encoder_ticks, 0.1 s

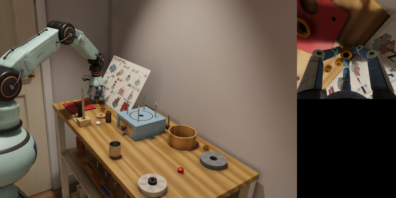R joints -32 54 67 -5 53 33, 520 341 32, 0 0 -100, 100 4 0, 25, tips 0 -22 146, 18 10 146, -17 9 146. Torso joints 283. Base. Camera -110 -1091 641, 54 76 -36, 82 -56 5
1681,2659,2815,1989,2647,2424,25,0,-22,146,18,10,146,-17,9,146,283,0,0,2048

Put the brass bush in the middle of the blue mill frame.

1681,2659,2815,1989,2648,2424,10,0,-10,141,4,2,138,-3,2,138,283,0,0,2048
